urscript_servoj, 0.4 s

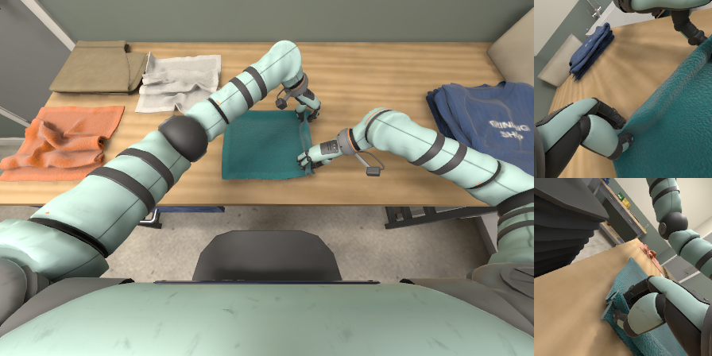R joints 39 62 -42 123 107 -65 -21, 378 -124 816, 1 13 -99, 0 99 13, 5, tips 15 37 100, 17 54 104, 3 55 104. L joints 76 4 -41 52 92 -87 -17, 547 -119 817, 0 10 -100, 0 100 10, 4, tips 14 -35 101, 17 -50 104, 4 -52 103. Torso joints 192. Base. Head 0 57. Camera 156 -1 1286, 37 0 -93, 0 -100 0
servoj([0.6841, 1.0778, -0.7275, 2.1466, 1.8597, -1.1280, -0.3609]) # right
rq_move(239) # right
set_thumb([0.015, 0.037, 0.100]) # right
set_index([0.017, 0.054, 0.104]) # right
set_middle([0.003, 0.055, 0.104]) # right
servoj([1.3267, 0.0619, -0.7140, 0.8995, 1.5972, -1.5200, -0.2983]) # left
rq_move(243) # left
set_thumb([0.014, -0.035, 0.101]) # left
set_index([0.017, -0.050, 0.104]) # left
set_middle([0.004, -0.052, 0.103]) # left
set_torso([0.192])
set_base([0.000, 0.000, 0.0000])
set_head([0.0005, 1.0003])

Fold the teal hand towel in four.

servoj([0.6782, 1.0877, -0.7219, 2.1448, 1.8718, -1.1283, -0.3748]) # right
rq_move(201) # right
set_thumb([0.013, 0.026, 0.104]) # right
set_index([0.017, 0.053, 0.105]) # right
set_middle([0.003, 0.054, 0.105]) # right
servoj([1.3359, 0.0480, -0.7132, 0.8744, 1.5931, -1.5113, -0.3081]) # left
rq_move(198) # left
set_thumb([0.013, -0.025, 0.104]) # left
set_index([0.017, -0.056, 0.106]) # left
set_middle([0.003, -0.053, 0.105]) # left
set_head([-0.0021, 0.9992])
